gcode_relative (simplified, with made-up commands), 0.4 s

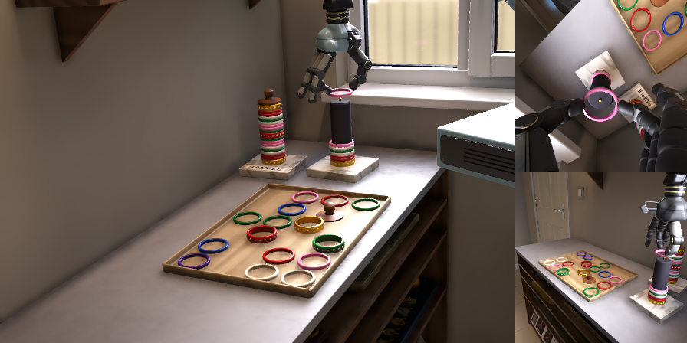R 694 3 239, 0 0 -100, 27 96 0, 52, tips 0 -39 163, 30 95 176, 0 37 167, -30 102 174. Camera -700 1263 671, 78 -54 -33, -59 -80 -8

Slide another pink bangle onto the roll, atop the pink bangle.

G91 G1 X-0.3 Y0.6 Z-32.0 A-0.7 B-1.9 C0.0 S37.1
